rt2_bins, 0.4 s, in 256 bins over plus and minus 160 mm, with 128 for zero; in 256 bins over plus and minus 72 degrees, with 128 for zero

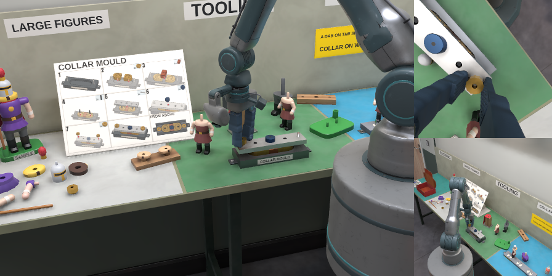R 441 197 71, -1 0 -100, -32 95 1, 28. Base. Camera -608 779 691, 81 -37 -45, -44 -90 -5

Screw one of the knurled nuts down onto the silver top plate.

0 137 126 128 128 129 41 252 128 128 128
